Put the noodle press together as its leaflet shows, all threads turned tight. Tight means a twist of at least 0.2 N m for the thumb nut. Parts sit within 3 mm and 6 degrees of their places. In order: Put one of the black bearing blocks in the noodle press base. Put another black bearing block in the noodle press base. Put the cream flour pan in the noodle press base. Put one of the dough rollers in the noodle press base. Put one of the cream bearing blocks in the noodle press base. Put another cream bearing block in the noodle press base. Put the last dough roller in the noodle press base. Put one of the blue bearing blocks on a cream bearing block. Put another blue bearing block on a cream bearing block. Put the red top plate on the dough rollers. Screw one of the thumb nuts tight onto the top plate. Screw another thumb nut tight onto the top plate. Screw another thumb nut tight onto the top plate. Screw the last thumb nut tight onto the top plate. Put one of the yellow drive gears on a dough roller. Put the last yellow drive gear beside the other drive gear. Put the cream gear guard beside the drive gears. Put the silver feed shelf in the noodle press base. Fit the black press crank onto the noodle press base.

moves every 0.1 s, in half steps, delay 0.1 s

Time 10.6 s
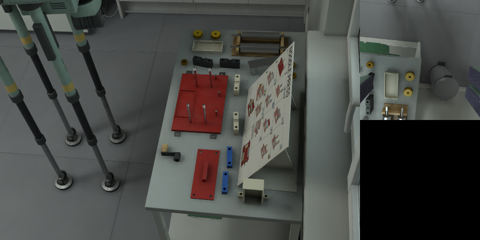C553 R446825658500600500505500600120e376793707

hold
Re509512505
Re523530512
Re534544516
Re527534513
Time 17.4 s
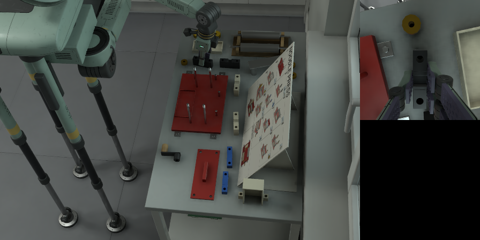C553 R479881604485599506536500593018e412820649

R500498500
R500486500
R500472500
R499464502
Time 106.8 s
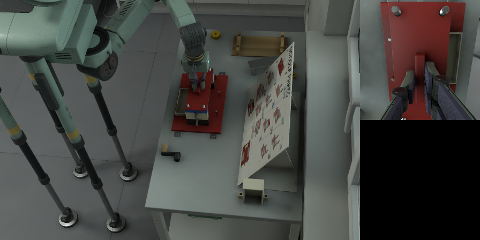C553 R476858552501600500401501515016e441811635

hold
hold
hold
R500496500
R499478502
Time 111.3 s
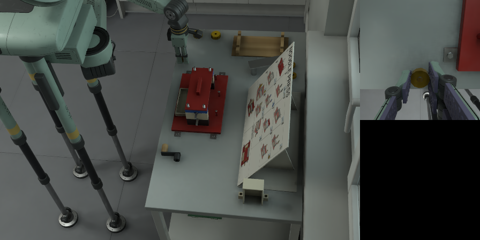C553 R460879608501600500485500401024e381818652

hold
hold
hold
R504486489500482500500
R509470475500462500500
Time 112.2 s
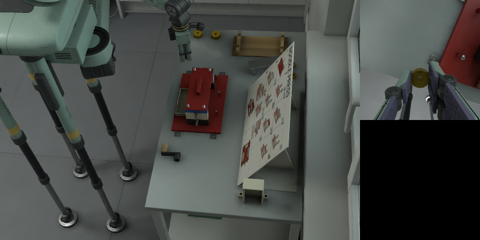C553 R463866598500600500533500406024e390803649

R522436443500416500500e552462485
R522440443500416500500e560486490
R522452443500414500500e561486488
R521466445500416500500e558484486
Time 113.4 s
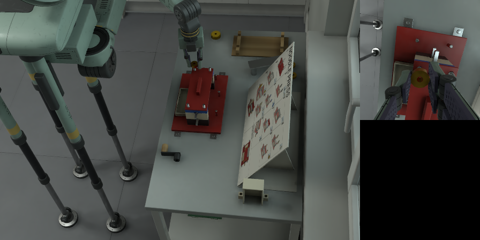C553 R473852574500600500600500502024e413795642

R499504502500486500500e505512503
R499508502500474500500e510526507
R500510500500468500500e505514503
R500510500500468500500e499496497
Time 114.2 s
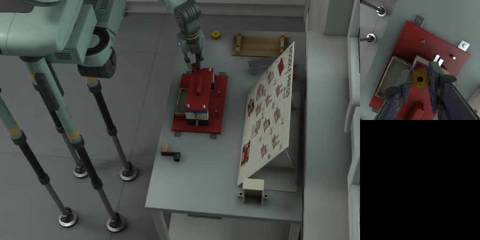C553 R472855575500600500594500535024e413795643

R500506500
R500504500500508500500
R503502499500548500500
R503502499500592500500
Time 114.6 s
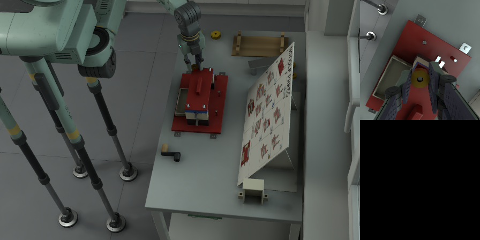C553 R472856575500600500595500530024e414797643

R503502499500616500500
R503502499500620500500e518544510
R503502499500618500500
R501502498500618500500
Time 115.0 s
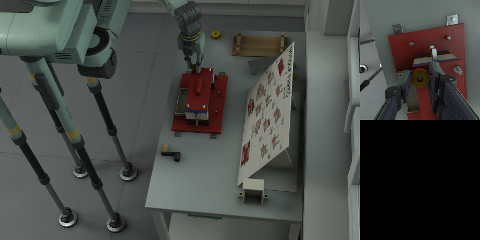C553 R472856575500600500591500459024e417805645

R500502500500620500500e511530504
R500502500500618500500e500500500
R500502500500620500500e499494497
R500502500500620500500e502498496
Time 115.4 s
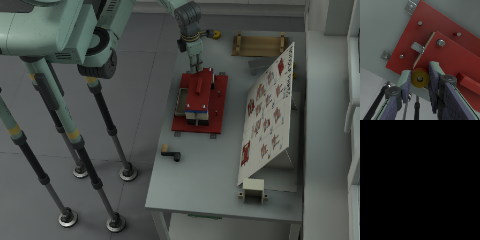C553 R472856574501600500515500401024e419810646

R500502500500618500500e496494500
R500502500500620500500e503504499
R500502500502618501500e504504500
R500502500500618500500e503504499
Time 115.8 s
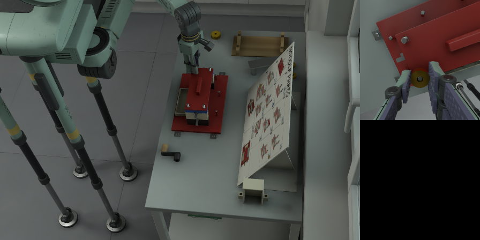C553 R472856574500600500433500426024e419810646

R500502500500618500500e498494499
R500502500500620500500e501498498
R502502501500616500500e498496499
R502500501500616500500e502506501
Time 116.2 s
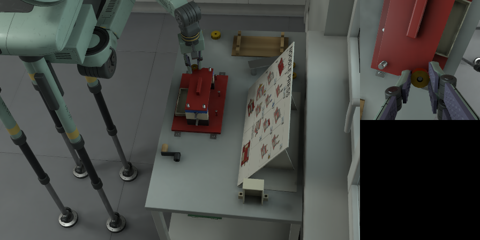C553 R472856574500600500400500506024e419810646

R502500501500618500500e501506503
R502500501500620500500e498494499
R502500501501620498500e500500500
R502500501501616498500e503504499
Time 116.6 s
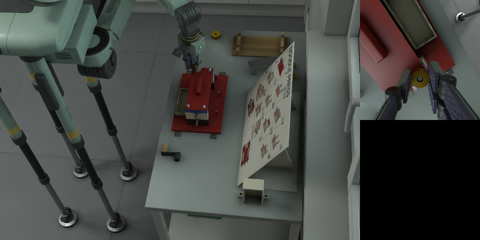C553 R472857574500600500433500574024e419810646

R502500501500616500500e502506501
R502500501500620500500e498496499
R502500501500618500500e502504501
R502500501500608500500
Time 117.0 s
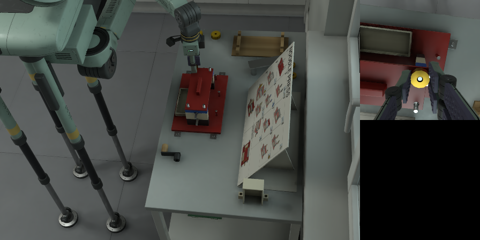C553 R472857574500600500515500599024e419810646

R502500501500568500500
hold
R503500499500504500500
hold
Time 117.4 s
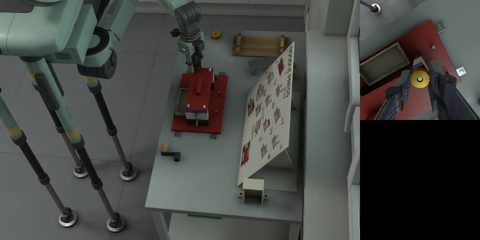C553 R472857575500600500562500578024e421815646

hold
R502500501500494500510
R502500501500484500509
R501500498500446500500
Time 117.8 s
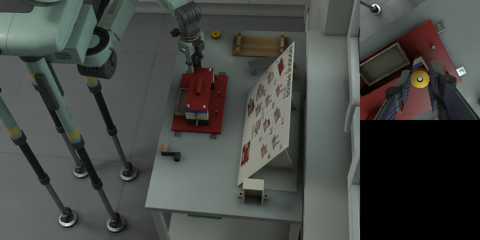C553 R472857575500600500562500579025e420814646

R499500497500406500500
R500500500501388498500e476444494
R500500500501384498500
R500500500498384499500
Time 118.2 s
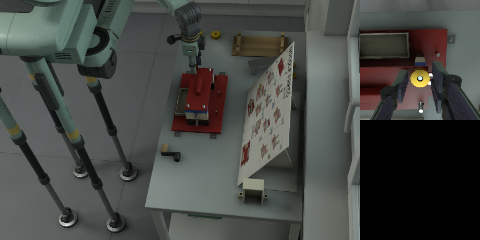C553 R472857574500600501507499600033e418807645

R500500500498382499500e487474495
R500500500500382500500e496486495
R501500498500384500500e500498500
R500500500500386500500e500502500
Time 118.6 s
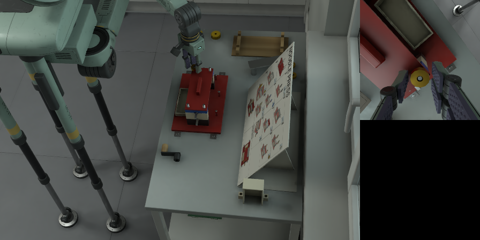C553 R472857574500600501420500560033e415799644

R500500500498386499500e496496498
R502500501500382500500e499502502
R500500500500384500500e502504501
R500500500500384500500e502504501
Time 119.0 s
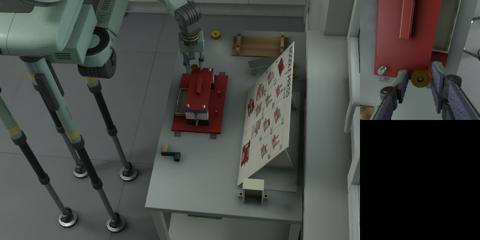C553 R472857574500600500403500478033e415800644

R500500500500384500500e502504501
R502500501500384500500e498496499
R502500501500384500500e500500500
R500500500500382500500e498496499
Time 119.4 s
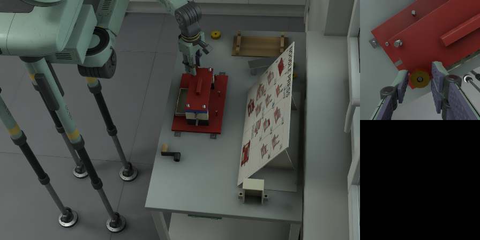C553 R473857574500600500455500411033e415800644

R500500500500384500500e500500500
R499500502500384500500e500502500
R500500500500382500500e498496499
R500500500500384500500e500500500
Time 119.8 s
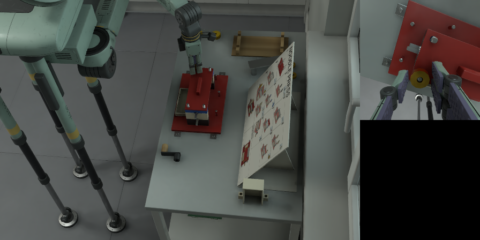C553 R473857575500600500529500404033e414799644

R499500502500384500500e500502500
R499500502500384500500e499504502
R500500500500386500500e494484494
R498500499500382500500e496488495
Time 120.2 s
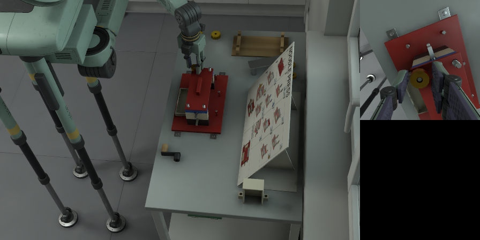C553 R472857575500600500596500471033e414798643

R498500499500390500482e496486495
R500500500500428500500
R500500500500476500500
R500498500500542500500
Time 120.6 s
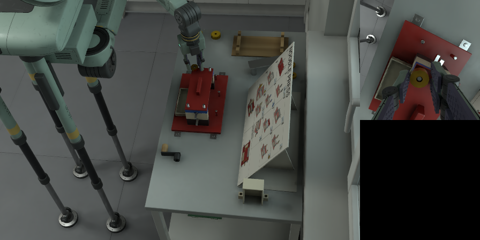C553 R472857575500600500594500535025e413795643

R503498499500592500500
R503498499500612500500e525558513
R503498499500618500500
R503498499500620500500
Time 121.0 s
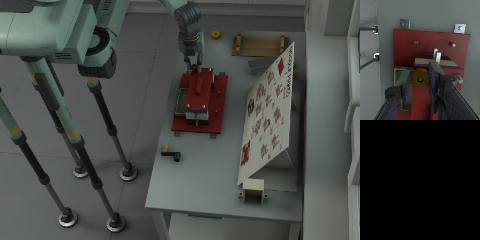C553 R472857575500600501596500470024e417806645

R503498499500622500500e511526504
R503498499499622502500e507516504
R503498499499618502500e502502501
R501498498500618500500e502502501
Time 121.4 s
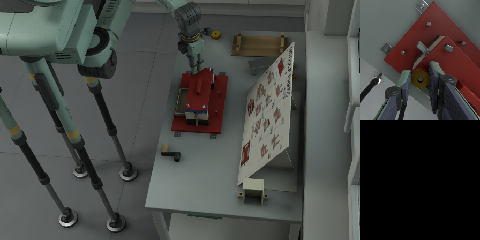C553 R472857575500600500536500407024e419810646

R501498498500616500500e500496500
R501498498500620500500e497494501
R501498498500618500500e500498500
R500498500500616500500e503504499
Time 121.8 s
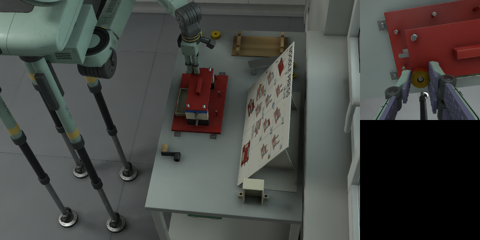C553 R473857574500600500460500408024e419810646

R500498500500620500500e503504499
R500498500500618500500e495494502
R500498500500620500500e500502500
R500498500500618500500e500500500
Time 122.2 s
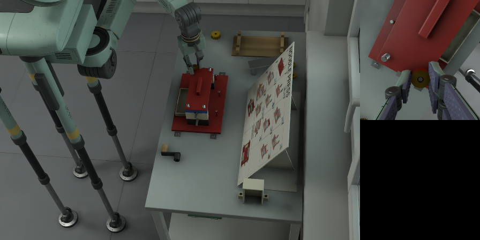C553 R472857574500600500404500473024e419810646

R500498500500616500500e502504501
R499498502500616500500e498496499
R499498502500618500500e500504500
R501500503500618500500e498498499
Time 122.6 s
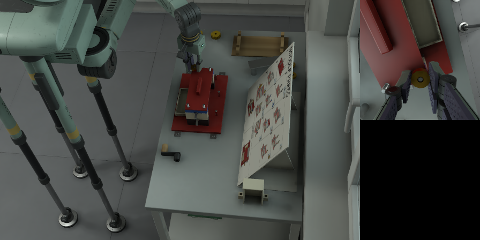C553 R472857574500600500424500565024e419811646

R501500503502620501500e500496500
R501500503501618498500e498496499
R501500503500616500500e503504499
R502498501500618500500e503500499
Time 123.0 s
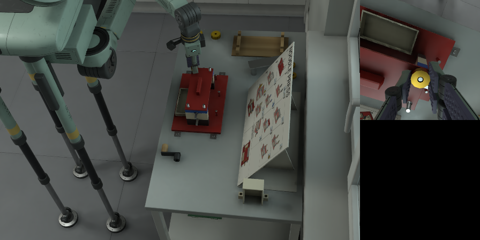C553 R472857574500600500503500600024e419811646

R502498501501608498500
R502498501501570498500
R502498501500524500500
hold
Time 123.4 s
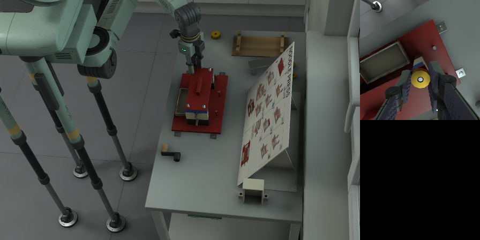C553 R472857574500600500561500579024e420814646

hold
R502498501500496500510
R502498501501484498509e494486499
R502500501500446500500
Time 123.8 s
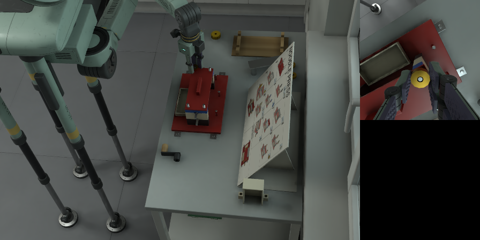C553 R472857575500600500558500581030e420813646

R500502500500406500500
R500500500500388500500e479448493
R498498499500384500500
R498500499500382500500
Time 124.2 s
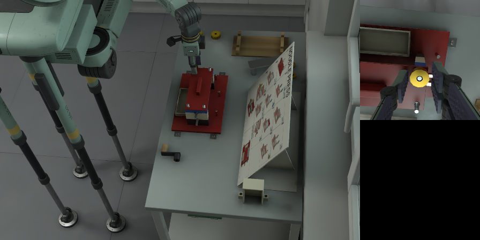C553 R472857575500600500495500600033e417806645

R500500500498386499500e486478497
R502500501498386499500e498500499
R501500498500384500500e500498500
R501500498500382500500e503500499
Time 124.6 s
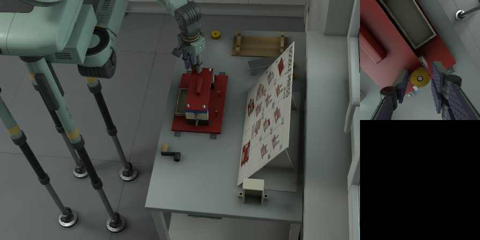C553 R472857574500600500421500561033e414800644

R500500500500382500500e502504501
R500500500500386500500e502506501
R500500500500384500500e502504501
R502500501500384500500e498496499
